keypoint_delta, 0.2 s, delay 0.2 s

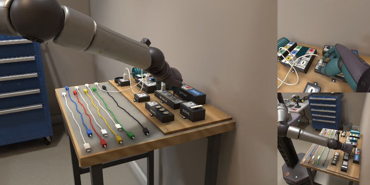R 90 318 934, -22 77 60, 92 -5 39, 12, tips 16 29 124, 15 67 126, 7 44 67, -10 42 59, -22 40 54. Base. Camera 1190, -1 34 94, 100 2 0

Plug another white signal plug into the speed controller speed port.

R507474487503499502495500498t499500500i500498500m499500505r500499505l500499504 B500500500
